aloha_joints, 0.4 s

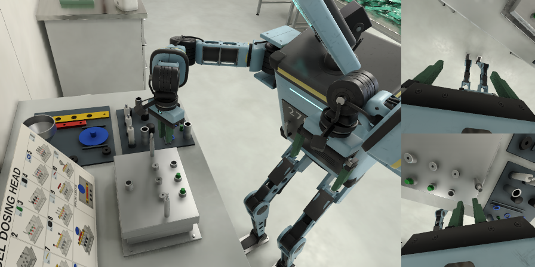R joints 112 44 -75 100 88 -101 41, 523 -234 972, 1 1 -100, 23 -97 -1, 21. L joints 142 45 -81 122 120 -102 82, 361 175 1122, -1 0 -100, 0 -100 0, 110. Torso joints 405. Base. Camera 882 387 1612, -48 -59 -65, -82 57 8
[2.483, 0.782, -1.418, 2.125, 2.103, -1.786, 1.428, 1.00, 1.948, 0.775, -1.314, 1.738, 1.538, -1.756, 0.723, 0.19, 0.405, 0.000, 0.000, 0.000]

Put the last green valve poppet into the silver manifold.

[2.482, 0.783, -1.419, 2.126, 2.102, -1.785, 1.427, 1.00, 1.928, 1.053, -1.262, 1.918, 1.594, -1.781, 0.428, 0.19, 0.405, 0.000, 0.000, 0.000]
